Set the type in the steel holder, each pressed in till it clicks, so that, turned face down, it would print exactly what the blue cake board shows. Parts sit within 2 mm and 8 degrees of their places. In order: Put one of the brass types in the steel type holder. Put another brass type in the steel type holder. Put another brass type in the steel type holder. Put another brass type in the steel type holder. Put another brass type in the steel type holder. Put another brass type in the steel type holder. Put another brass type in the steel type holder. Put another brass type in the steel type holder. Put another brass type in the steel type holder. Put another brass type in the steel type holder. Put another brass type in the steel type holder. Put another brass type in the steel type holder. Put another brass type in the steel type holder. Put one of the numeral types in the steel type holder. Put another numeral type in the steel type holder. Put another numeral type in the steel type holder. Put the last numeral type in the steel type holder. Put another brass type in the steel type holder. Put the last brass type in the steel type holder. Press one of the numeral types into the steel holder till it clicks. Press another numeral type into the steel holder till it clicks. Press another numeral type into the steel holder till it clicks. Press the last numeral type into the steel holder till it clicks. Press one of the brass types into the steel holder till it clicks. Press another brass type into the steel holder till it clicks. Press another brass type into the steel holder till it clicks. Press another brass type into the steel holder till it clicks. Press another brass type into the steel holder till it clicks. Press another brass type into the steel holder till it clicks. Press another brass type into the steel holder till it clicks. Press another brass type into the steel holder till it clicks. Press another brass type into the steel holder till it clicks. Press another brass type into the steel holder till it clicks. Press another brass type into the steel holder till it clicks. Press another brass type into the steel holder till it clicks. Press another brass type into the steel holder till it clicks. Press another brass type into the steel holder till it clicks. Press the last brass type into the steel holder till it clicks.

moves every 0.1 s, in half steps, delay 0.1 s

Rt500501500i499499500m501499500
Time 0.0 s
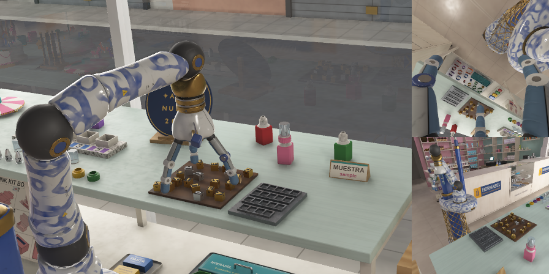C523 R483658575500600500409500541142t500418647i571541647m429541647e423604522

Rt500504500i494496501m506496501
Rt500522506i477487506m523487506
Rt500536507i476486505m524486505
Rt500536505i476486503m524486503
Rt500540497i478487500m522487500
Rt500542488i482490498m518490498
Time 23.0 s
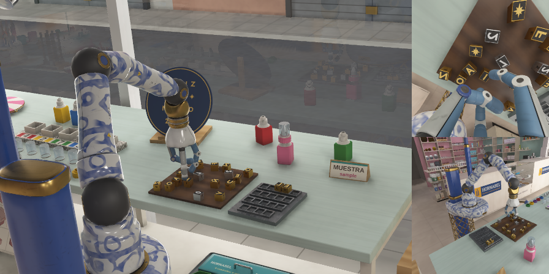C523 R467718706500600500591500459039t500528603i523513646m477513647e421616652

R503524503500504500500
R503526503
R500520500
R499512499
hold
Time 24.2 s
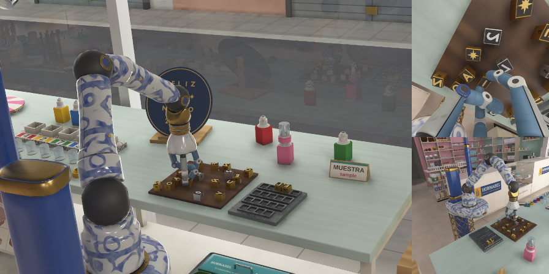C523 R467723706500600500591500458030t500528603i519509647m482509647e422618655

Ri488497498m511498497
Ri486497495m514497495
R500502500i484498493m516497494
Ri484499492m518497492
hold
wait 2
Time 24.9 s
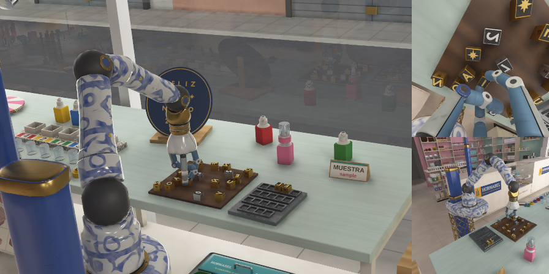C523 R468723706500600500591500458029t500528603i517508647m483508648e422618655

R500482500
R503462500
R507452498
R517452496500502500500
R549464487500504500500
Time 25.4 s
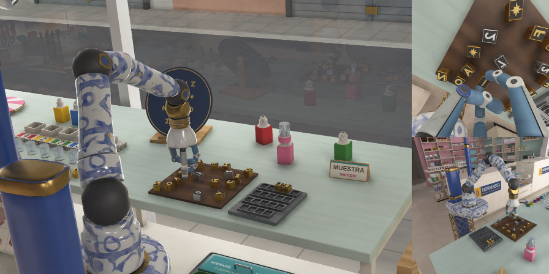C523 R468717706500600500591500458029t500528603i517509647m483508647e422616652

R582478477500508500500
R616490466500510500500
R636496460500512500500e566522521
R649500456500512500500
R648502457501512499500
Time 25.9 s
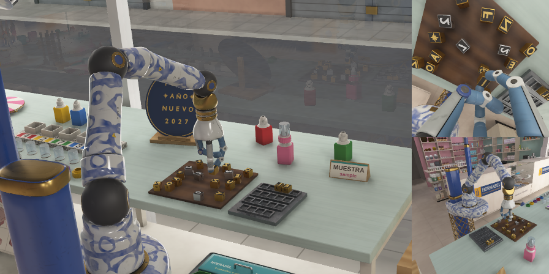C523 R491712699499600500587501451029t500528603i517509647m483508647e433617654

R642502457501512499500
R625504461499512499500
R592504472499510499500
R556504482
R525502493
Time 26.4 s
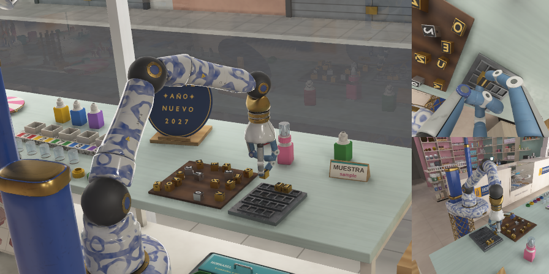C523 R526713689499600499581500442028t500528603i517509647m483508647e457627657

hold
R500500500501500499500
hold
hold
R500518500499500499500
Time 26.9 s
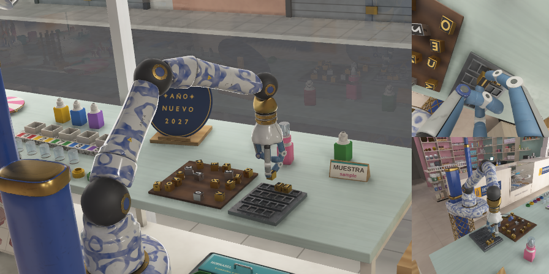C523 R528713688500600500581500441029t500528603i517509647m483508647e457628657

R499538499497498497500
R499538499
R499526499
R500518500
R500514500
